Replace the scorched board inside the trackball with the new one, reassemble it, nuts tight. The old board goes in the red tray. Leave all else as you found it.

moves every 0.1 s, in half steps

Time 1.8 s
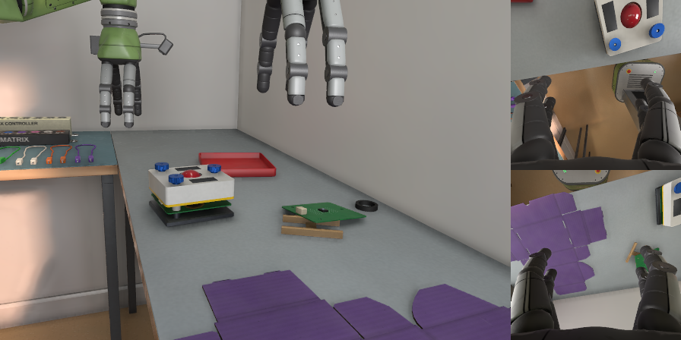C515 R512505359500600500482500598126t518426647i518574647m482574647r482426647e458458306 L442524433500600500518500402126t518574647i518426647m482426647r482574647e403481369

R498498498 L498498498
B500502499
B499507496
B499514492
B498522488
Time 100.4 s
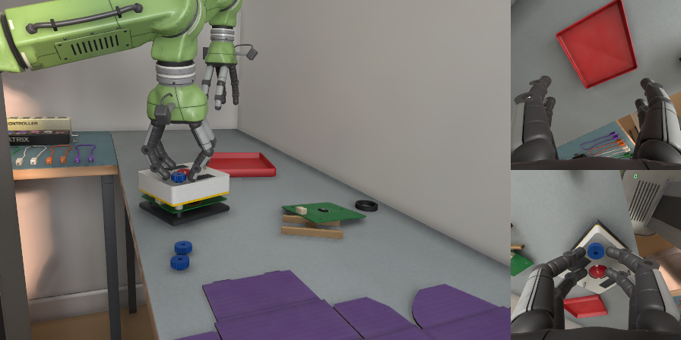C515 R472544414503598520401500517028t519478647i518522646m482522646r482478646e400494372 L480524510500600500476500403126t518574647i518426647m482426647r482574647e419482468

R511498493500620500500t500505500i500496500m500496500r500504500
R509500491500620500500
R507500489500622500500t500505500i500496500r500504500
R504500485500622500500t499500500i500496501m500496501r500504501
R500500484500622500500t500500499i500501500r500504500
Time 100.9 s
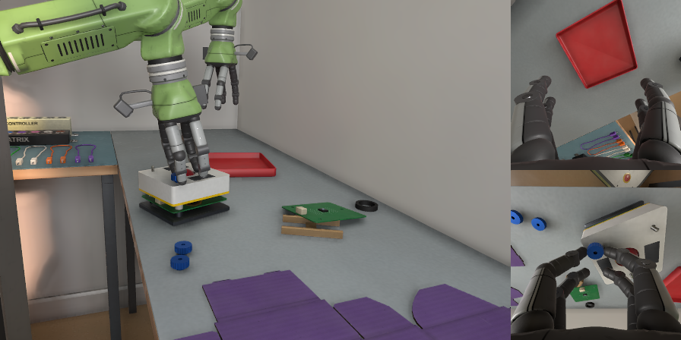C515 R475544411519598506471500596022t518481647i518519647m482518646r482483647e396496372 L480524510500600500476500403126t518574647i518426647m482426647r482574647e419482468

R498498484500622500500i500501500m500496500r500505500
R496498486500620500500m500494500r500506500
R492500487500620500500m500494500r500505500
R490498487500622500500m500495500r500505500
R489498489500620500500t500499500m500494500r500506500
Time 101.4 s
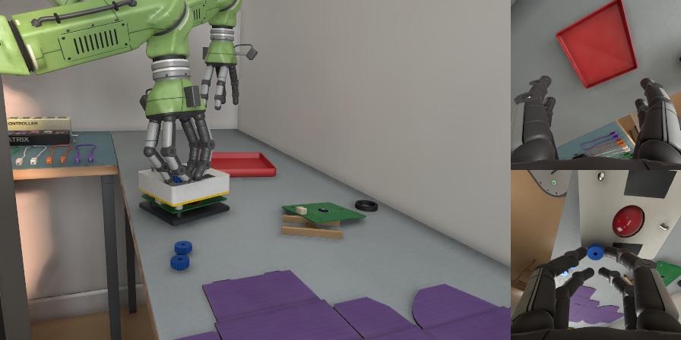C515 R474544407514598485573500569024t518480646i518520647m482511647r482490647e401496376 L480524510500600500476500403126t518574647i518426647m482426647r482574647e419482468

R485498494500620500500m500494500r500505500
R483500496500620500500t500501500i500498499m500499499r500501499
R486500498500598500500t500505499i500492498m500494497r500506497
R492498499500552500500t500509497i500486495m500489494r500512494
R498498498500494500500t500511496i500484494m500486493r500514493
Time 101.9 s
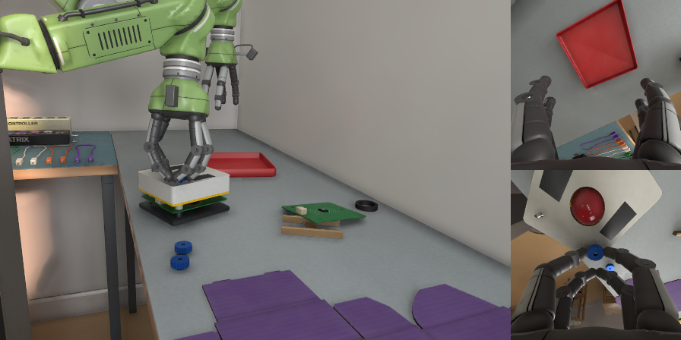C515 R471544406497598480599500487020t518481646i518518646m482506646r482494646e407494379 L480524510500600500476500403126t518574647i518426647m482426647r482574647e419482468

R506500497500432500500
R510500499500394500500
R510500501500380500500i500486495r500513494
R511500505500378498500
R509500507500376498500
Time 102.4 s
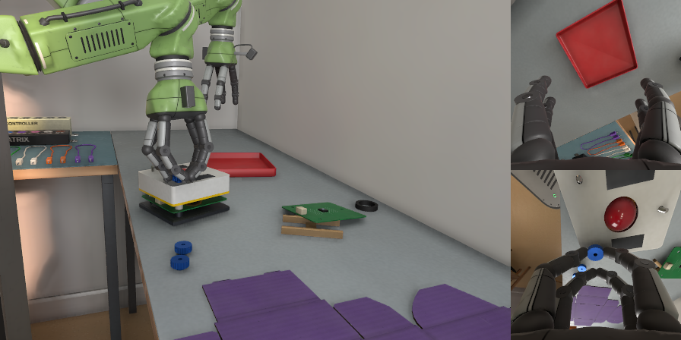C515 R474544407513598484575500566019t519482646i518517646m482506646r482495646e401496376 L480524510500600500476500403126t518574647i518426647m482426647r482574647e419482468

R507500509500376500500
R506500511500376500500
R504500514502378500500
R500500514502378500500
R496500513502378498500
